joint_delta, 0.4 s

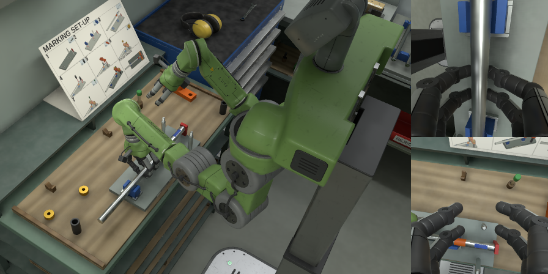R joints -10 -18 65 84 135 127 -135, 552 -113 248, 49 8 -87, 17 -99 0, 43, tips 18 -29 147, 18 30 147, -18 30 146, -18 -30 147. L joints -16 1 66 24 133 136 -35, 474 67 69, -28 0 -96, 96 -1 -28, 13, tips 18 14 146, 18 -15 146, -18 -15 146, -18 14 145. Torso joints 813. Base. Camera -72 826 1315, 27 -60 -75, -86 -50 10

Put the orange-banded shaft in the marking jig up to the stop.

R535467513503445550559507t500496500i500503500m500503500r500497500 L499508489501505495505501t500501500i500499500m500499500r500501500 B500500500
